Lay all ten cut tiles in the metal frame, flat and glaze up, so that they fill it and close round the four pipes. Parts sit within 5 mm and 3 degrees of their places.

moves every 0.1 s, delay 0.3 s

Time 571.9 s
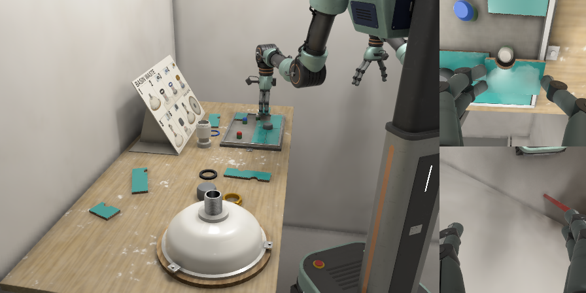C526 R663626667500600500405500468126t500425646i512574647m488574647e687593595 L547649644500600499520501598068t500545645i512460646m488460646e573590568

L500505499
L500506499
L500507499
L501506499
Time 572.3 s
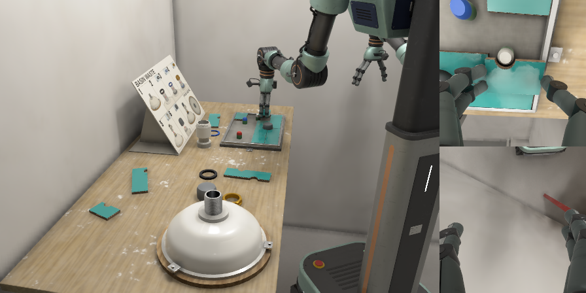C526 R663626667500600500405500468126t500425646i512574647m488574647e687593595 L547652643498600499520501598068t500545645i512460646m488460646e573591568

L500503499
hold
hold
Lt500492500i500506500m500506500
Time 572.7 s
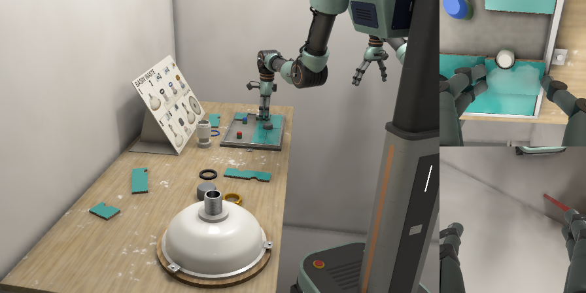C526 R663626667500600500405500468126t500425646i512574647m488574647e687593595 L547655643498600499520501598068t500545645i512460646m488460646e573591568

Lt500501500i500501500m500501500
Lt500501500i500499500m500498500
L501500499t500502500i500497500m500497500
Lt500503500i500496500m500496500
Lt500505500i500492500m500492500
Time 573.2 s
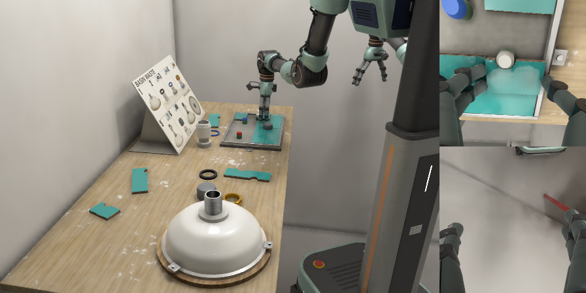C526 R663626667500600500405500468126t500425646i512574647m488574647e687593595 L547655643498600499520501598071t500547645i512459646m488459646e573590568

Lt500503500i500494500m500491500
Lt500501500m500491500
Lm500493500
hold
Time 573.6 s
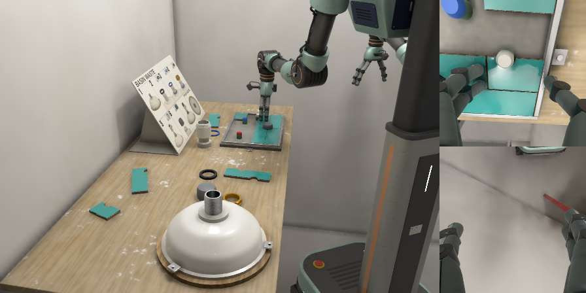C526 R663626667500600500405500468126t500425646i512574647m488574647e687593595 L547655643498600499520501598081t500551645i512452647m488453646e573590568

L500493499m500498500
L500483499
L500473500501500499500m500502500
L500467499501500498500m500503500
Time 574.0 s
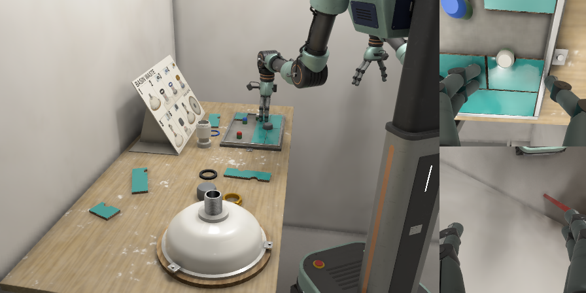C526 R663626667500600500405500468126t500425646i512574647m488574647e687593595 L547655643498600499520501598085t500551645i512451646m488447646e573591568

L500472499m500503500
L500485499
hold
Lm500501500
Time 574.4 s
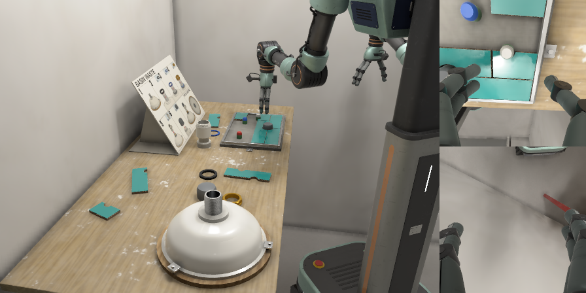C526 R663626667500600500405500468126t500425646i512574647m488574647e687593595 L547644643500600500520500598084t500551645i512451646m488449646e573591568

L500499499
L495498493500503500500t500501500i500498500m500499500
L486496481500509500500
L476495468500516500500t500501500
L469494459500523500500
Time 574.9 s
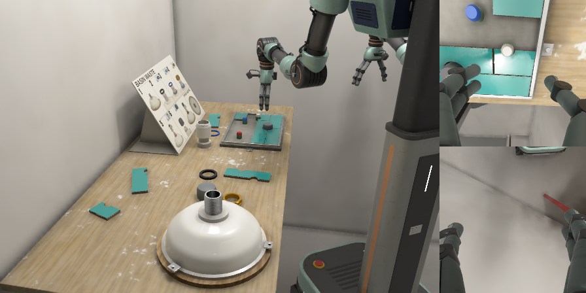C526 R663626667500600500405500468126t500425646i512574647m488574647e687593595 L547642643500600500520500598083t500551645i512451646m488450646e573591568

L465493455500527500500
L464493453500528500500
L465493455500525500500
L468493458500521500500
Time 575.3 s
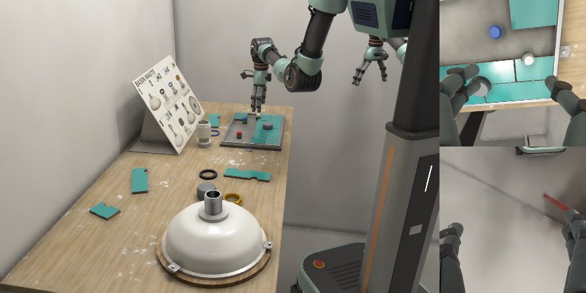C526 R663626667500600500405500468126t500425646i512574647m488574647e687593595 L537640630500600500544500590085t500551646i512450647m488449646e560592552

L476494469499515500500
L489497484
hold
L502499500500500500500
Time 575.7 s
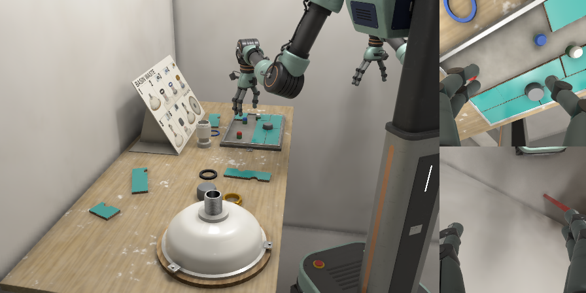C526 R663626667500600500405500468126t500425646i512574647m488574647e687593595 L524638614500600501569500572085t500551646i512450647m488449646e546587538

hold
hold
R500496499 L500497499
R500490499e500491501 L500491499e500491501
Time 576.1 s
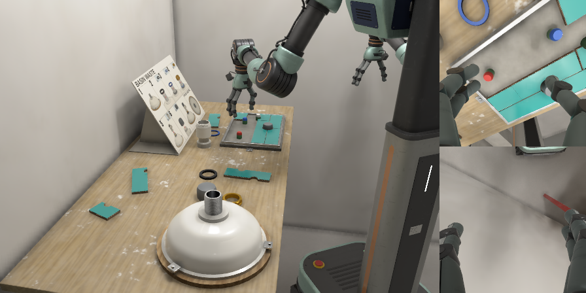C526 R663626667500600500405500468126t500425646i512574647m488574647e687593595 L521638610500600500574500567085t500551646i512450646m488449646e542585534

R501482499e500482500 L501482500e500482501
R501476499e500476500 L501475500e500476501
R502476499e500477501 L501475499e499477501
R501478499e500478501 L501477499e500478501
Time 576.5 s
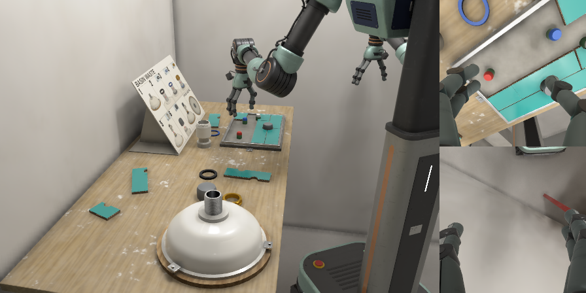C526 R663625667500600500405500468126t500425646i512574647m488574647e687592596 L521636610500600500574500567085t500551646i512450646m488449646e541584534

R501485500e500482500 L501485499e501483501
hold
R501499499
hold
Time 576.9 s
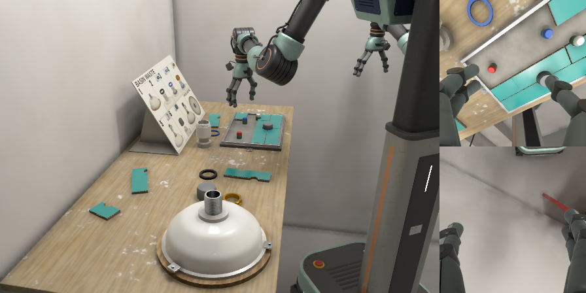C526 R663614667500600500405500468126t500425646i512574647m488574647e687581595 L521626610500600500574500567085t500551646i512450646m488449646e542573534

hold
hold
B500502501
B498510504
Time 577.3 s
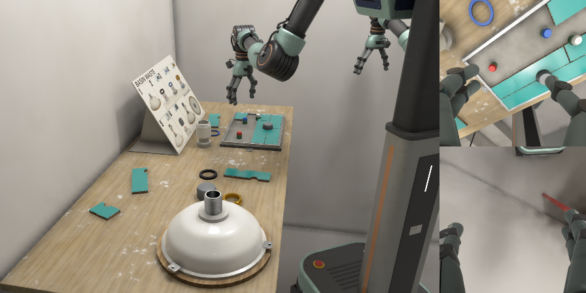C526 R663614667500600500405500468126t500425646i512574647m488574647e687581595 L522625610500600500574500567085t500551646i512450646m488449646e542572534

B496523509
R498498498 L498499498 B493538514
B492550518
B490558521
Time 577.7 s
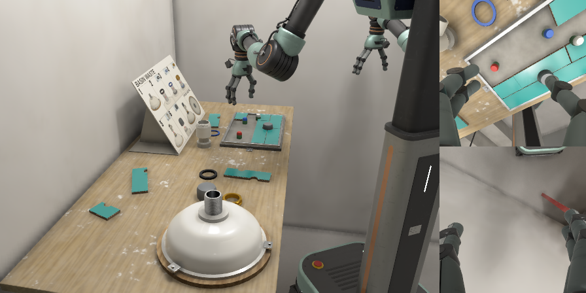C526 R659614666499600500406499467126t500425646i512574647m488574647e683581594 L519625608499600499573501568085t500551646i512450646m488449646e539572531

B489562523
B488562523
B489559522
B490553521
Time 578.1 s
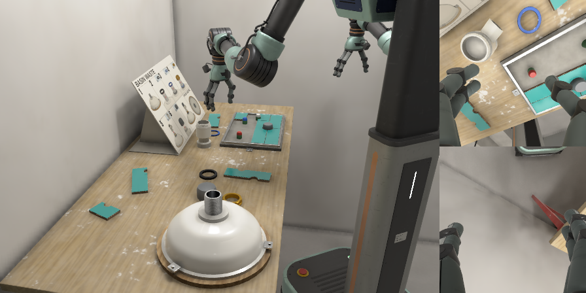C526 R634614656500600500407500462126t500425646i512574647m488574647e666581588 L497625591500600500570500572085t500551646i512450646m488449646e524572518

L504498501500500500500 B492545518
B494532512
B497519507
hold
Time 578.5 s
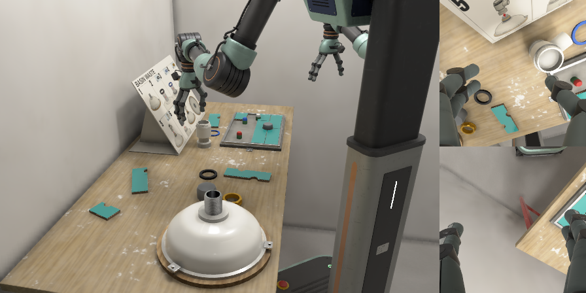C526 R606614643500600500410500456126t500425646i512574647m488574647e642581577 L473625570500600500565500576085t500551646i512450646m488449646e505572498

hold
hold
hold
hold
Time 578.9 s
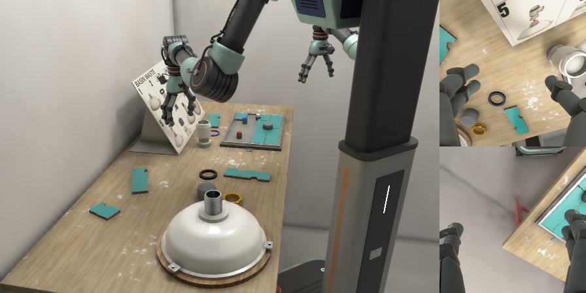C526 R598614639500600500411500455126t500425646i512574647m488574647e633581573 L466625563501600500564499577085t500551646i512450646m488449646e498572491

hold
hold
hold
hold
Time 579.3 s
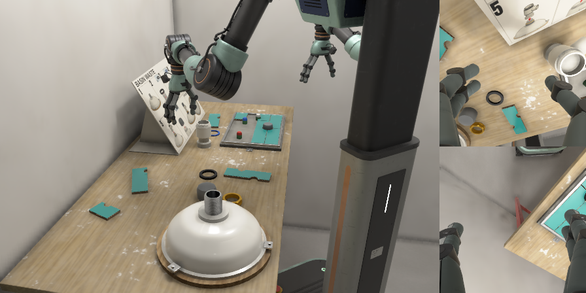C526 R599614639500600500411500455126t500425646i512574647m488574647e633581572 L467625564500600500564500577085t500551646i512450646m488449646e498572491

hold
L492502483500506500500
L481506465500514500500
L472509449500521500500
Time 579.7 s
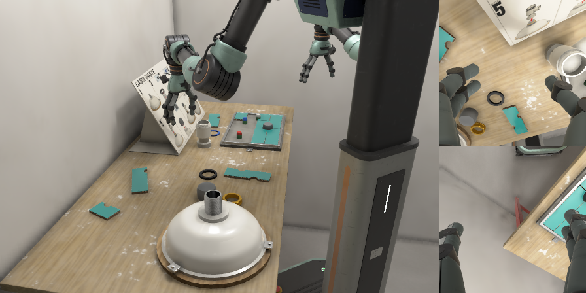C526 R599614640500600500411500455126t500425646i512574647m488574647e633581572 L467625564500600500564500577085t500551646i512450646m488449646e498572491

L469510444501525500500
L468510442500527500500
L468510443500529500500
L468510444500530500500
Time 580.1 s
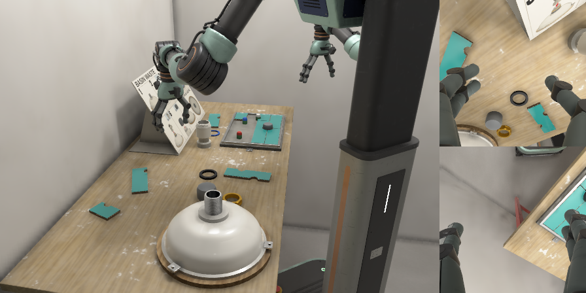C526 R599614639500600500411500455126t500425646i512574647m488574647e633581572 L459628549500600500579500562085t500552646i512450646m488449646e490563478

L468510443500531500500
L468510443500531500500
L468510442501531500500
L469510444501530501500
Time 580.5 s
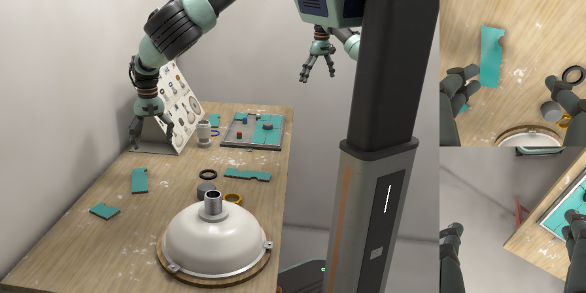C526 R599614639500600500411500455126t500425646i512574647m488574647e633581573 L444634523501600500598500519085t500552646i512450646m488449646e473533462

L470510446500529501500
L470510445500528501500
L471511447500526500500
L475517454500522501500
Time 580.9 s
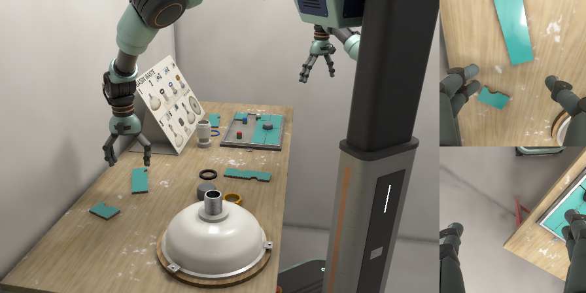C526 R599614639500600500411500455126t500425646i512574647m488574647e633581573 L431638502500600500598500481085t500552646i512450646m488449646e469522462

L482526466500518500500
L492521482499511500500
L500510495
hold
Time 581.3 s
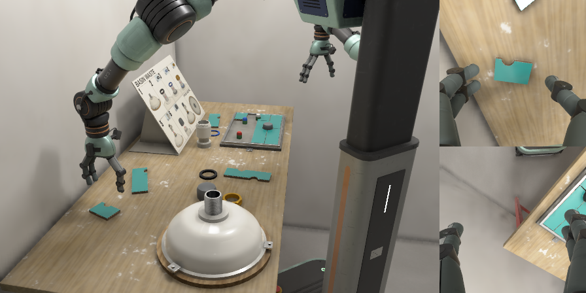C526 R599614639500600500411500455126t500425646i512574647m488574647e633581573 L420645482500600501587501450085t500552646i512450646m488449646e473529460

hold
L501498499
hold
L500504499
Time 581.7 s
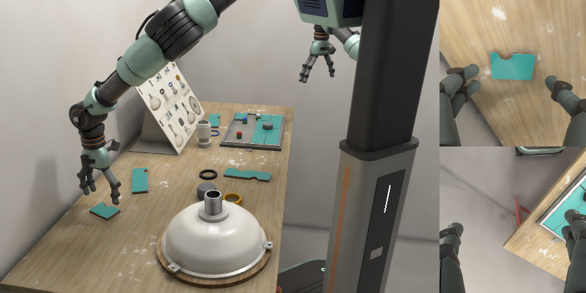C526 R599614640500600500411500455126t500425646i512574647m488574647e633581573 L418649479500600500583500444085t500552646i512450646m488449646e477539462

L499516499
L500526499
L501527500
L501521500
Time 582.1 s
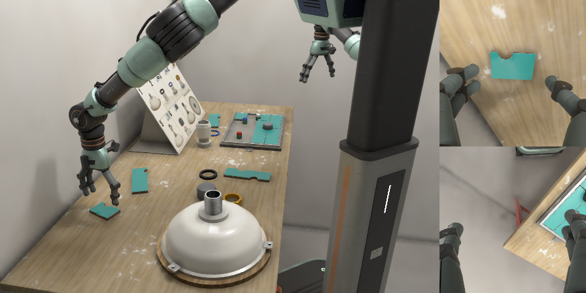C526 R599614639500600500411500455126t500425646i512574647m488574647e633581573 L418651479500600500583500444085t500552646i512450646m488449646e477540463

L502510500500500501500
hold
L502500499
hold
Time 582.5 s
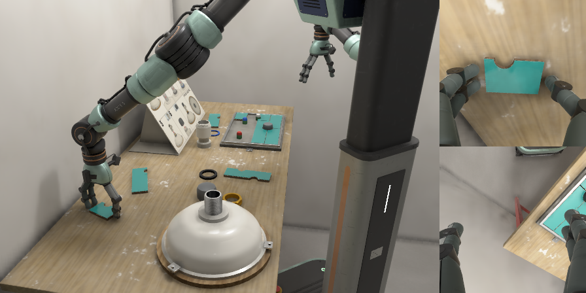C526 R599614640500600500411500455126t500425646i512574647m488574647e633581573 L418660479500600500583500445085t500552646i512450646m488450646e480551473

Lt500495500i500506500m500506500
hold
hold
Li500506500m500506500
Li500506500m500506500
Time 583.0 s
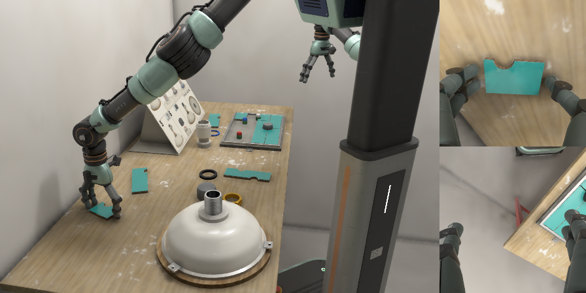C526 R599614639500600500411500455126t500425646i512574647m488574647e633581573 L418661479499600500583501444083t500550645i512450646m488451646e480552473

Lt500497500i500506500
Lt500497500i500506501m500506501
Lt500496500i500506501
Lt500496500m500505500
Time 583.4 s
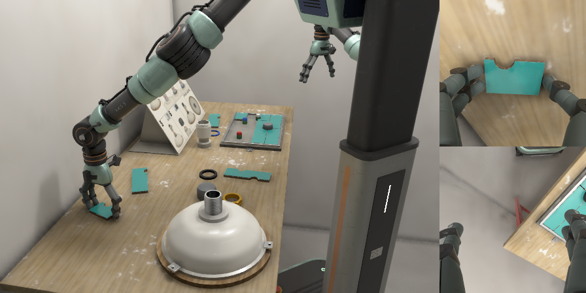C526 R599614639500600500411500455126t500425646i512574647m488574647e633581573 L418661479499600500583501444076t500548645i512455646m488456646e480552473

Lt500501500i500505500m500501500
Lt500498500i500502500m500502500
Lt500492500i500506500m500505500
Lt500486499i500509499m500509499
Lt500485499i500511499m500511499
L502494499t500486499i500512499m500513499
L502477499500502500500t500486499i500513499
L505463506500505500500i500512499
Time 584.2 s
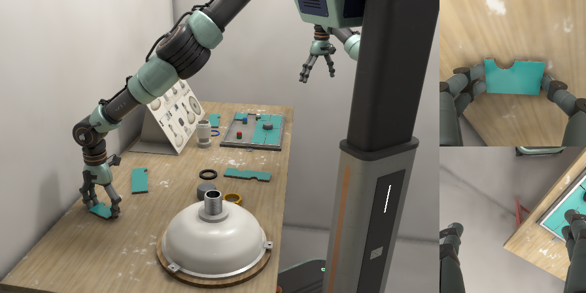C526 R599614639500600500411500455126t500425646i512574647m488574647e633581573 L418660479499600500583501444070t500545645i512458646m488458646e480552473

L516461520500509499500
L526469534500512499500
L534482545500514499500
L536493550500514499500
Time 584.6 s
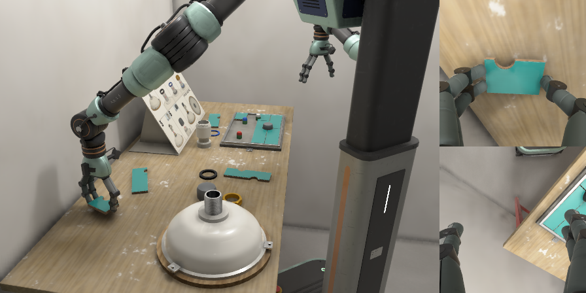C526 R599614639500600500411500455126t500425646i512574647m488574647e633581573 L419651480499600500581501441068t500544645i512459646m488459647e477539462

L535498549500513499500
L530498542501510500500
L519498525501505500500
hold
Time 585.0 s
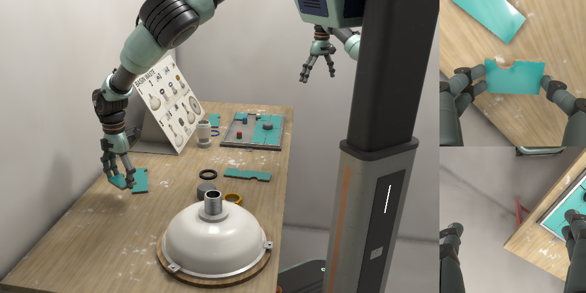C526 R599614640500600500411500455126t500425646i512574647m488574647e633581573 L432645499500600499567500426068t500544645i512459646m488459647e476534460

hold
hold
B500499498
B498490487
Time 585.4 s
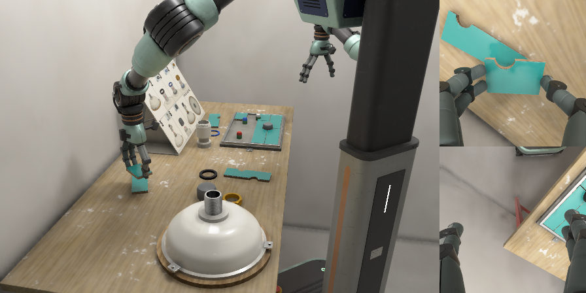C526 R599614639500600500411500455126t500425646i512574647m488574647e633581573 L438645508500600500562500422068t500544645i512459646m488459647e477536460

B495477470
B491465455
B490463451
B493469461
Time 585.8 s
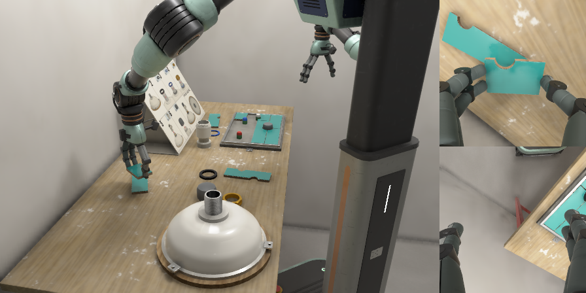C526 R603613640501600500410501457126t500425646i512574647m488574647e639581572 L439646512501600500561500421068t500544645i512459646m488459647e479536465

B497483478
hold
hold
hold
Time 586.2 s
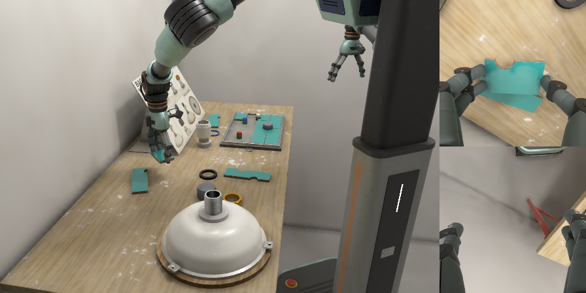C526 R633614641499600500405499468126t500425646i512574647m488574647e656581570 L455644533500600500551500414068t500544645i512459646m488459647e485536479

hold
hold
hold
hold
